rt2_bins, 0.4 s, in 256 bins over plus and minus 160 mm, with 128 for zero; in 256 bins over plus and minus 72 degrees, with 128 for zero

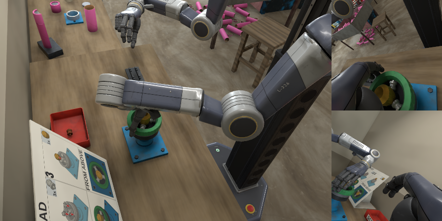R 397 -293 207, 30 69 -65, 42 52 74, 54, tips 15 12 125, 24 81 125, 6 82 125, -10 40 66, -22 39 59. L 426 -3 120, 0 0 -100, 78 63 0, 96, tips 15 19 119, 21 -115 119, 4 -113 122, -12 -113 118, -28 -110 98. Base. Camera 578 496 761, -26 -61 -75, -94 33 6

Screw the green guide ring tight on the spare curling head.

0 128 128 128 128 128 128 110 128 128 128 128 128 128 128 128 128 128 128 128 128 128 128 127 125 128 128 128 210 0 129 127 128 128 128 128 128 128 128 128 128 128 128 128 128 128 128 128
